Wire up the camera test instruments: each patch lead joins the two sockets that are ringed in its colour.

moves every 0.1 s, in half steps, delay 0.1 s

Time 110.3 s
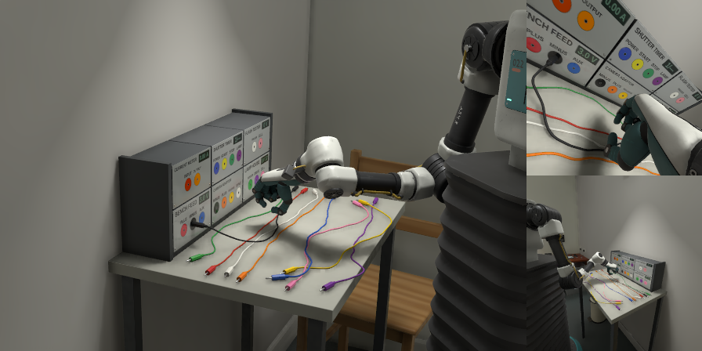C517 R509635634484597516425477563007t518531606i518563608m506544574r490540566l478539560e613609626

B515525449
B519531438
B521535429
B523538423
B523537423
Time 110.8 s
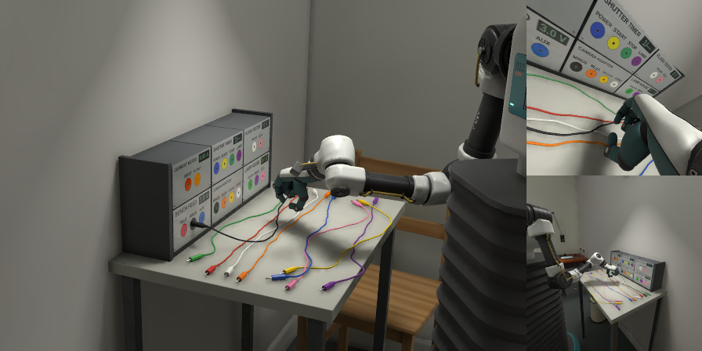C517 R523634642488597520441477577007t518531606i518563608m506544574r490540566l478539560e622609612

B523536426
R497498500 B520532433
B517528442
B513522454
B509515469
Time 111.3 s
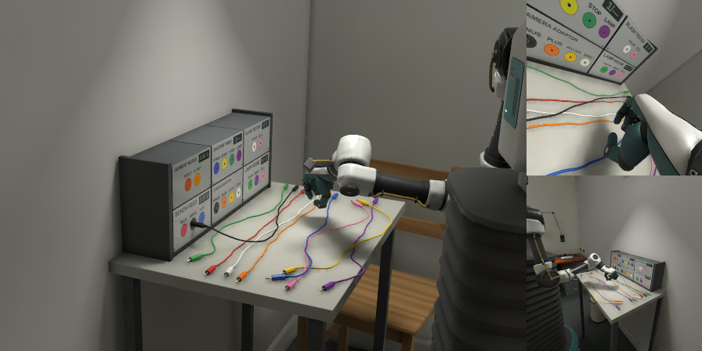C517 R538634648492597522460477589007t518531606i518563608m506544574r490540566l478539560e629609598

B504507485
hold
hold
hold
hold
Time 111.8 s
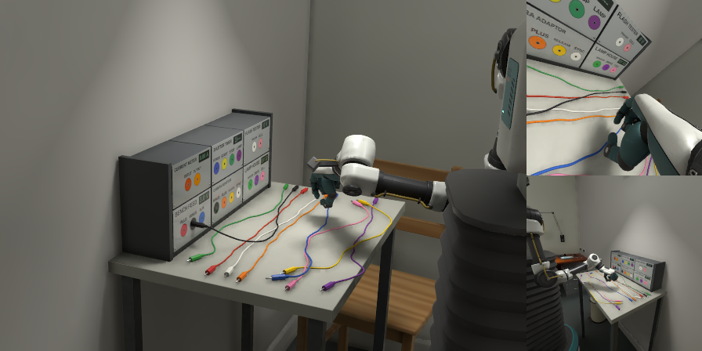C517 R541635650493597522462477590007t518531606i518563608m506544574r490540566l478539560e630609596

hold
hold
hold
hold
R501496506501496498500t500501500i500498500
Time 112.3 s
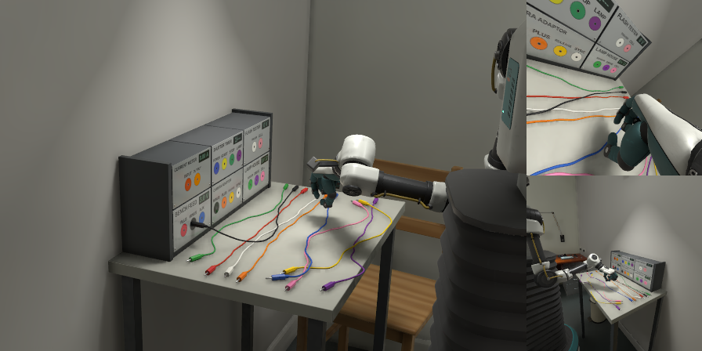C517 R540634649493597522462477590007t518531606i518563608m506544574r490540566l478539560e630609596

R500494513504490495500t500502499i500498499
R500492526506482492500t500501500i499500500
R499490537507474488500t500503499i500497499m500500499r500500499l501500499
R500490548509468485500t501505498i501495498m500500497r500500497l501500497
R501490554511466483500t501506497i501494497m500500497
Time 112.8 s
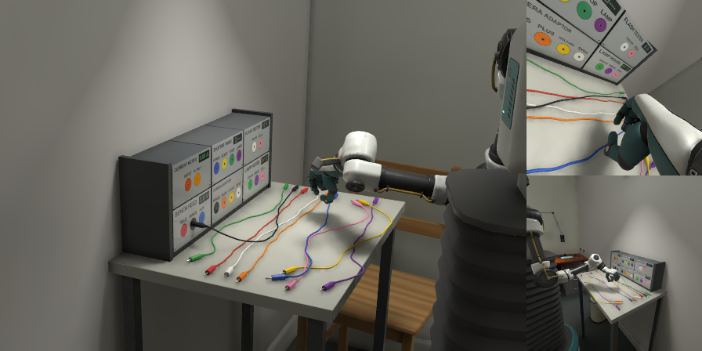C517 R541633657497597526446476581002t518535605i518560607m506543573r490540565l479539558e633605605

R501492554512464481500t500498501i500502501m500500502r500500501l500500501
R501492554512464481500m500500502
R501494554513464483500m500500502
R501496554512464484500m500500501
R501496554512464481500
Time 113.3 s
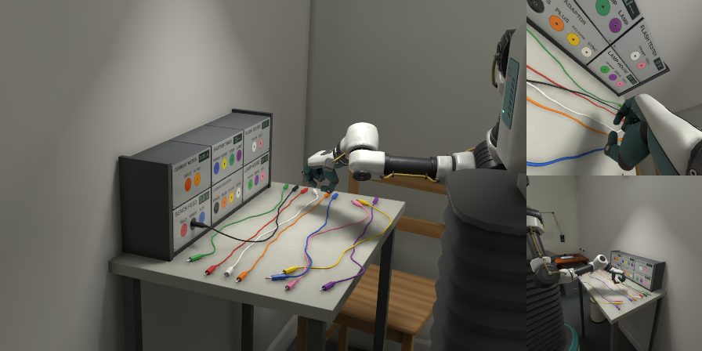C517 R541632671502593536421480558004t518533606i518561608m506543574r490540566l479539559e638596621

R501496554512464481500
R501498554512464481500
R501500554511464483500
R500500556511464483500
R500502553511464483500
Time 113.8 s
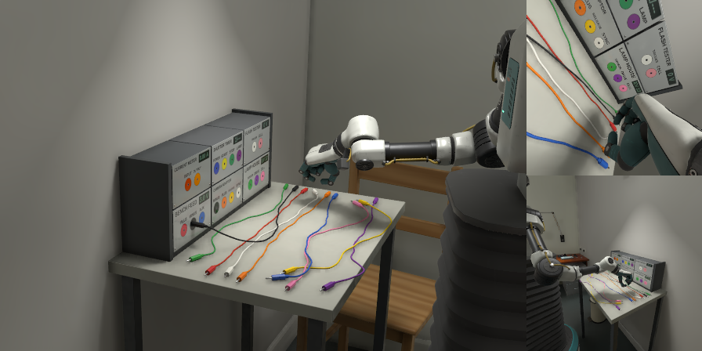C517 R542632686504589546405490528004t518533606i518562608m506543574r490540566l479539559e639586631

R500504553511464483500
R500504553513464483500
R502508552513464483500
R502512550511464483500
R501518541511466483500
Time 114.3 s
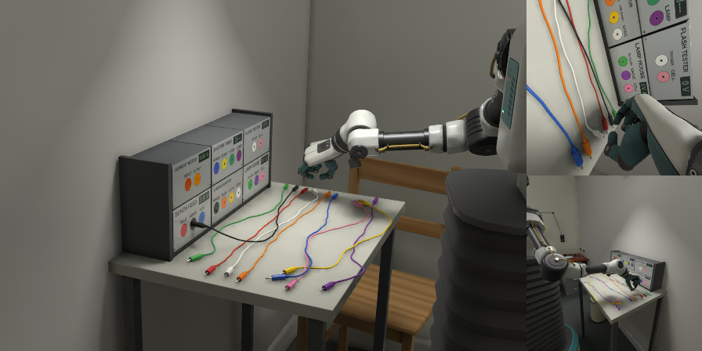C517 R542635700501584555400503498004t518533606i518562608m506543574r490540566l479539559e634582636

R501520531511470486500
R501522516509478489500
R501516506505486494500
R498508499
hold
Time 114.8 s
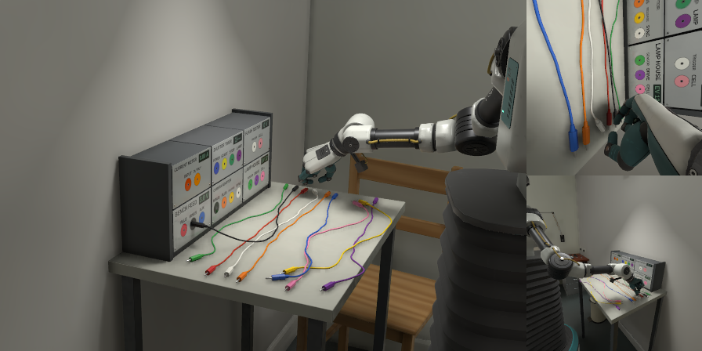C517 R541640705498580559402512481004t518533606i518562608m506543574r490540566l479539559e629583635

hold
hold
R502506497
R502516497501500498500
R500526497
R500528497
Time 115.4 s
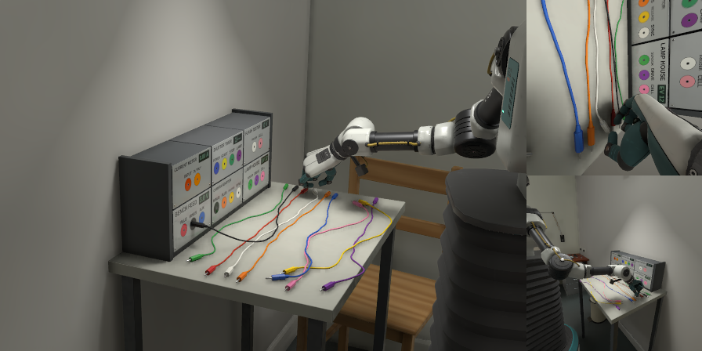C517 R542643705499580560403512481004t518533606i518562608m506543574r490540566l479539559e627584634

R501524496
R500512497
R500504497
hold
hold
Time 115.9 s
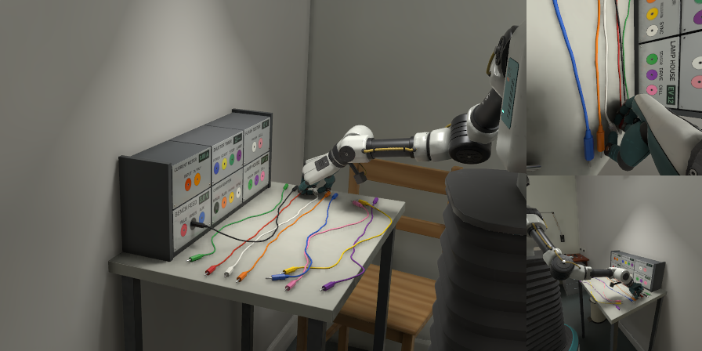C517 R541647705499580560403512481004t518533606i518562607m506543574r490540566l479539559e625586632

Rt500505500i500496500
hold
Ri500495500
Rt500497500i500499500
Rt500500499i500498499m500500499r500500499
Rt501503497i501496497m500500497r500500497l500500497
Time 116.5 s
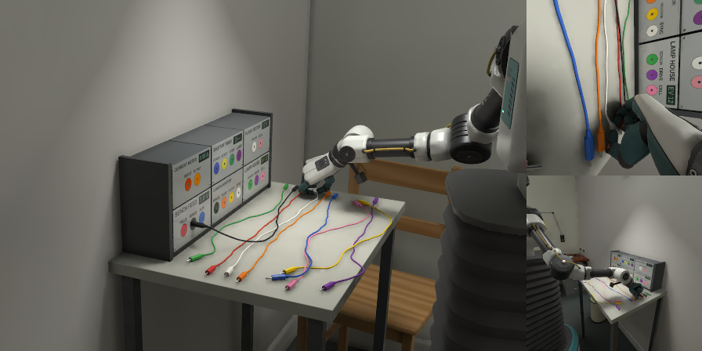C517 R541647705499580560403512481001t518535606i518559608m506543574r490540566l479539559e625586632

Rm500500497l501500497
R498494493t500502499m500500497r500500497
R496494489t500503499i501496499m500500497r500500497l501501498
R491492483i500497500m500500497l500500498
R487492477t500502500i500498500m500500497r500501497l500500498
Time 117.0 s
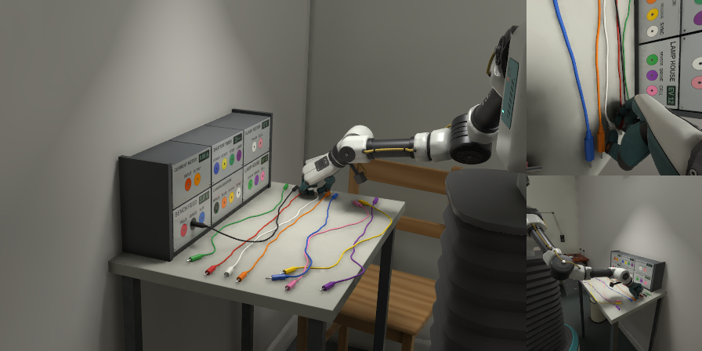C517 R541647704499580560403512481001t518535606i519558607m506543569r490540561l479540555e625587632

R482494471m500500497l500501498
R479496468t500503499i501497498m500501498l500501499
R477498467r500501500
R482498471
R487500475
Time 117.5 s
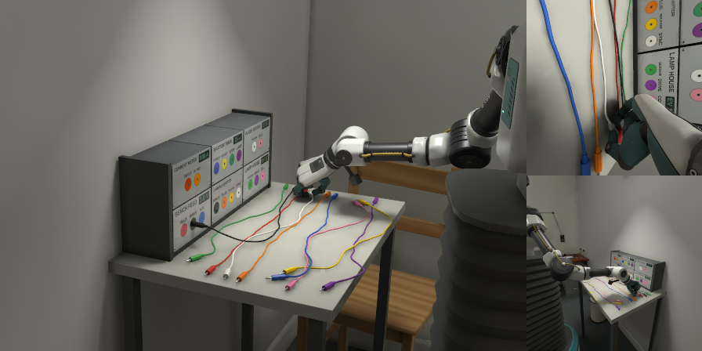C517 R536647697499580560403512481001t518535606i519557608m506544566r490541559l478541553e624590628

R491498483
R495498491
Rt500502499i500498499m500500501
Rt500501500i500499500m500500501
Rt500499500i500501500m500500499
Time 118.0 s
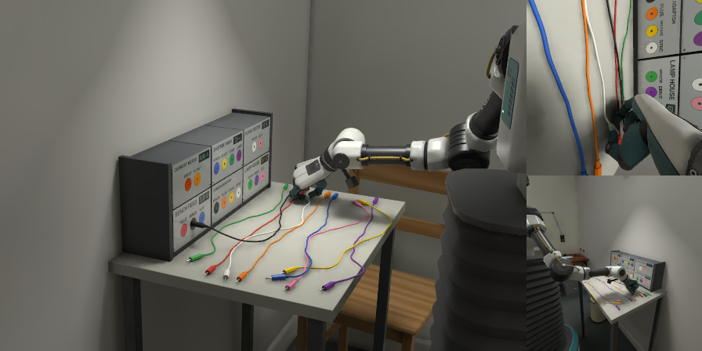C517 R535647694499580560403512481001t517535606i519557608m506544566r490541559l479541553e623591627

Rt500497500i500503500m500500499
Rt501495501i500504500
Rt501497500
Rt500499500
Ri500502500
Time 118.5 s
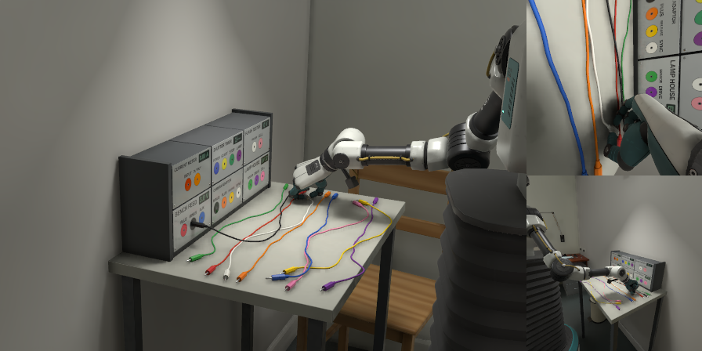C517 R535647694499580560403512481006t518531606i519560607m506544566r490541559l479541553e623591627

Ri500502501
hold
Ri499502501
hold
hold
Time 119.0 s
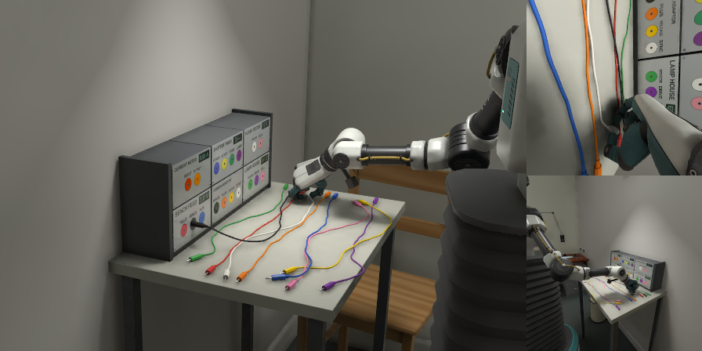C517 R535647694499580560403512481007t518531606i518562608m506544566r490541559l479541553e623591627

hold
hold
R500498497
hold
hold
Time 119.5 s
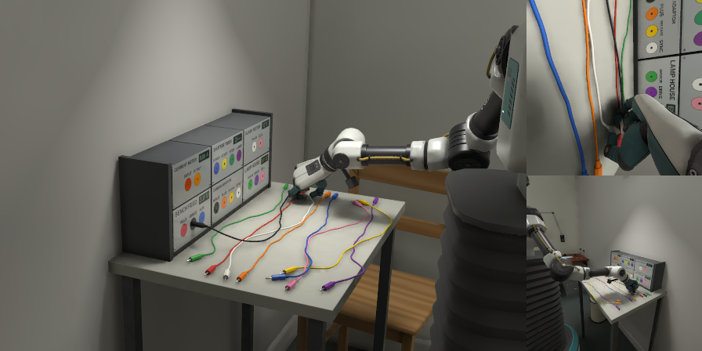C517 R535647694499580560403512481007t518531606i518562608m506544566r490541559l479541553e623591627

R500492497i501501501
R500484497
R500472497502498501500i500501500m500500501
R501464498505494504500m500499504r500500502l500500502
R503460500507490508500m500500506r500500503l500500503
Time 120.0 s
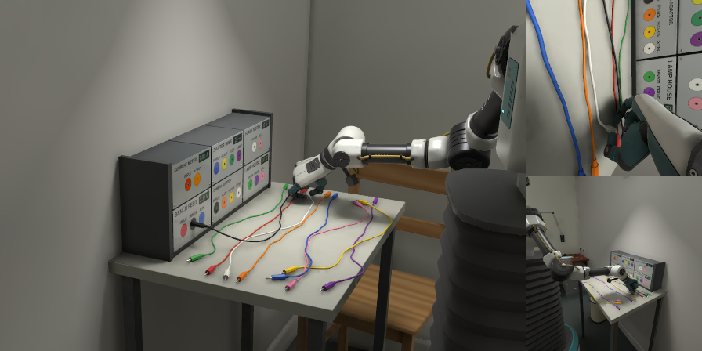C517 R534644694498580560403512481008t518531606i518563608m506544566r490541559l478541554e625589629

R503460500511484511500m500500506r500500504
R502466497513478515500
R504476495515476517500m500500502l500500502
R502486497517474518500m500500501r500500502
R502496497517474518500m500500501
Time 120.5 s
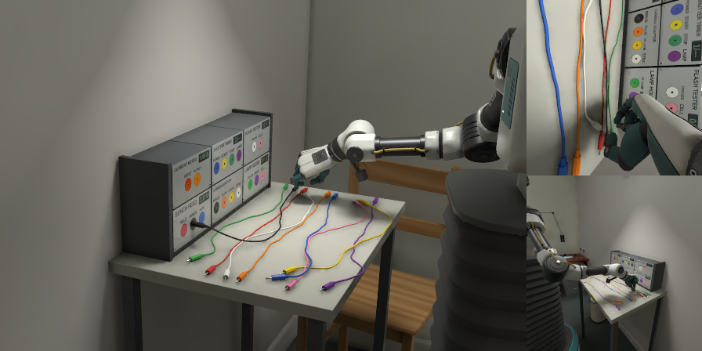C517 R534637695479572566406504466008t518531606i518564608m506544573r490541564l478541557e635584633

R504506498515478517500r500499501l500499501
R504512498512482514500r500499501
R501514498510486510500l501499501
R500512497507492508500l501499501
hold
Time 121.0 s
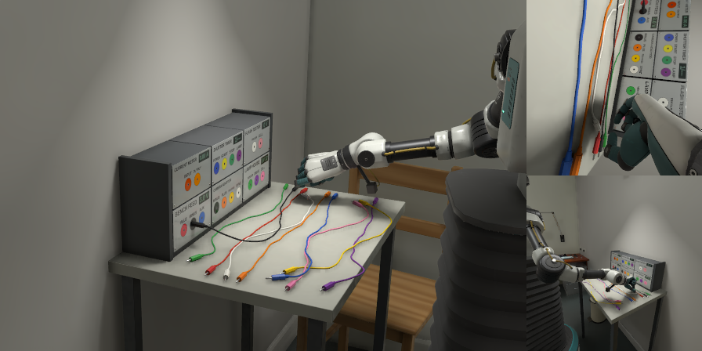C517 R534639695460561568413497451008t518531606i518564608m506544574r490540566l479540559e638583634

hold
hold
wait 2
R499496494500498500500
R501496493
hold
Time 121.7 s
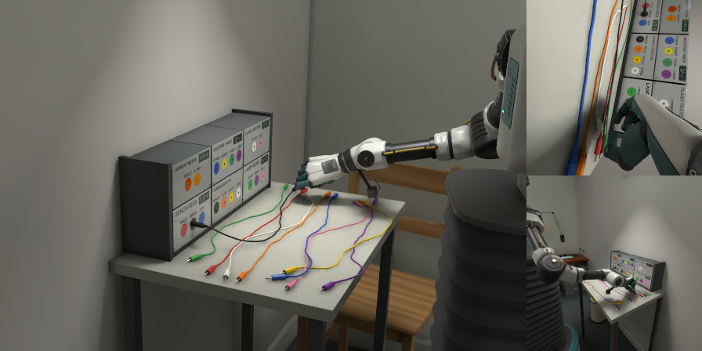C517 R534640695458560568413496450008t518531606i518564608m506544574r490540566l479539560e638583634

hold
hold
R500502497
R500508497
R501518496
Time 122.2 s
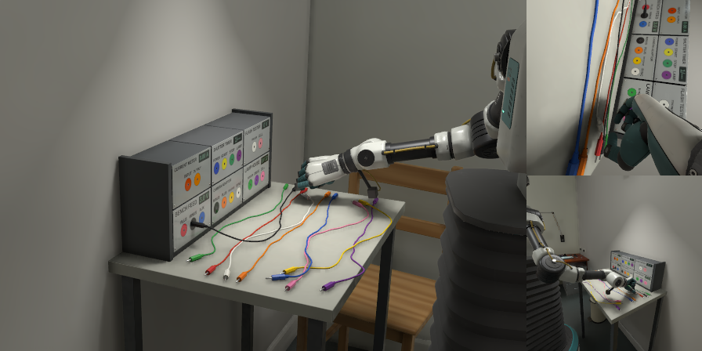C517 R534641695458560568414496450008t518531606i518564608m506544574r490540566l479539560e637584633

R501522496
R501522496
R499518494
R499512494
R499506494
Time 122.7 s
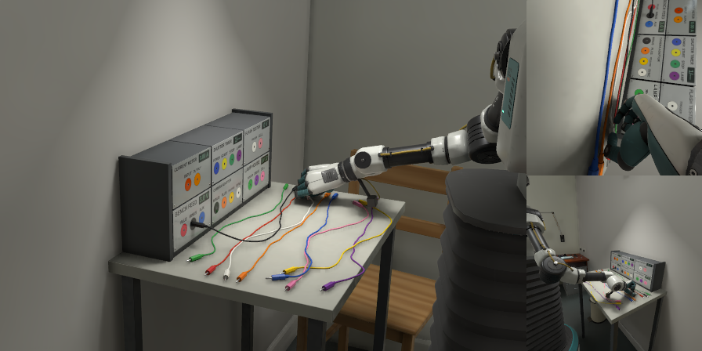C517 R534647695458560568414496450008t517531606i518564608m506544574r490540566l479539560e635586632

hold
hold
hold
Rt501504500i500495500
hold
Ri500495500
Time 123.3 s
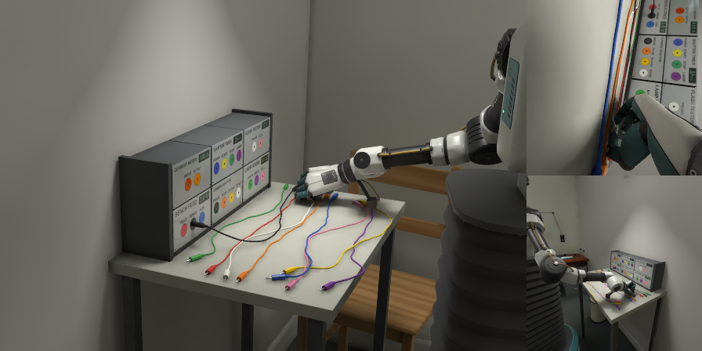C517 R534647695458560568414496450003t517534606i518560608m506544574r490540566l479539560e635586631

Rt501502500i501495500
Ri501495500
Rt500499500i500498499
Rt501501498i501497497m500500498r500500498l500500498
Rt501504497i501495496m500500497r500500497
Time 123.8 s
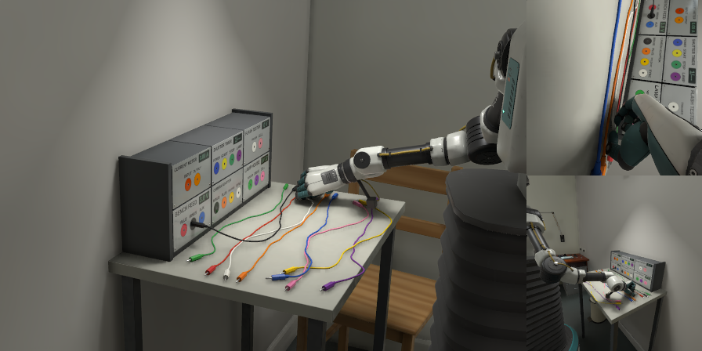C517 R534647694458560568414496450002t517534606i518558608m506544574r490540565l479539559e635586631

Rm500500497l501500497
Rt501505498i501494498m500500497r500500497
R501498496m500500497r500500497l501501497
Rm500500497
Rm500500497r499500497l500500498
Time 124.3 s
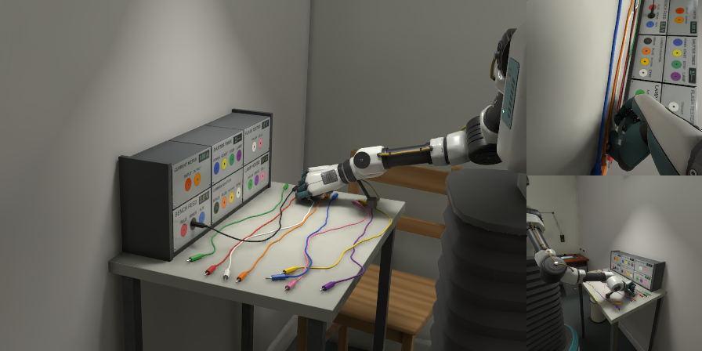C517 R534647694458560568414496450001t517535606i519557608m507544568r491540561l479540555e635586631

Rm500500497l500500498
R502496497t501508497i501492496m500500497r500501497l500500498
R502492497t501508496m500500497l500501498
R500480497500498497500t501509496i502491495m500501498
R498460496501496498500t501506498i501493497m500501498r499501499l500501499
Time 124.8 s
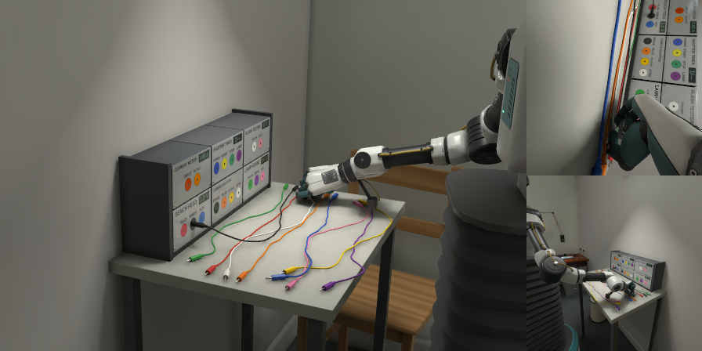C517 R534646695458560568414497450001t517535606i519557608m507544564r490541557l479541552e635586632

R498438496501494498500t501504499i501495498l500501499
R501422496502490497500r500501499
R492412491504486495500r500501499
R479412484504482495500m500500501r500501500
R463420476504476495500
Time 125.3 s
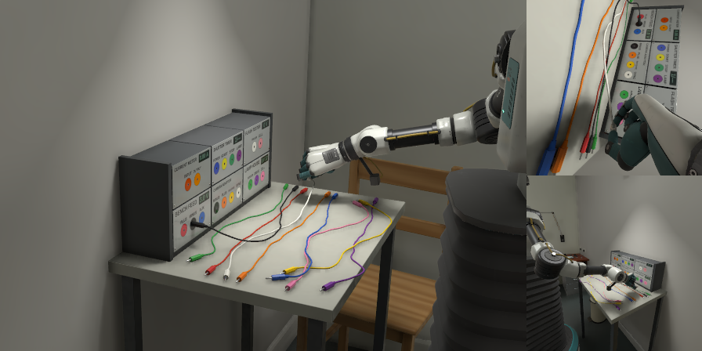C517 R532629694453560565419500441001t518535606i519557608m507545563r490542556l478542551e640573641

R445428467505470494500
R432442454505468491500
R423460443506466489500
R423480436505466491500t500505497
R426498430505470494500t500506497i500494497
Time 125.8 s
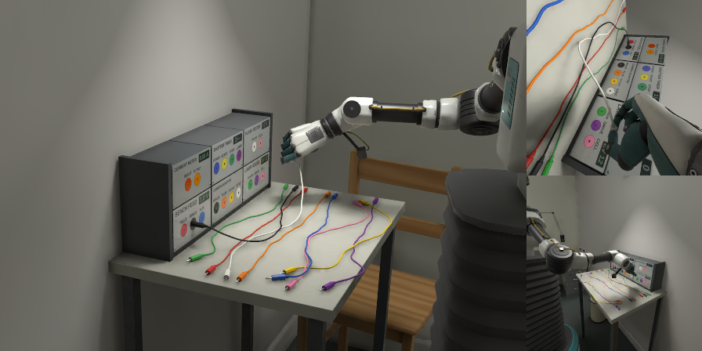C517 R515617682442561553438508422001t518535606i519557608m507545564r490542557l478542551e628575641

R436518425505474494500t501507497i501493496m500500499r500501499
R446538423504480495500t501504498i501496497
R458552430502484494500t501505498i501495497
R466560436501488496500t500504498
R473556454502488497500m500500501
